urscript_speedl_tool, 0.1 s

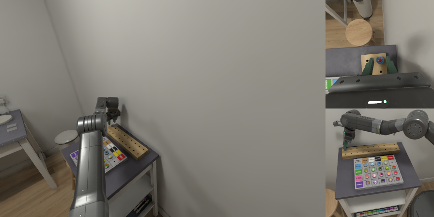R -407 613 870, -31 91 26, 66 0 75, 35. Camera 685, 0 49 87, 100 0 0

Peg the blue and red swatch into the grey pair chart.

speedl(in_tool([-0.014, 0.002, 0.034, 0.00, 0.00, 0.00]), a=5)
rq_move(174)
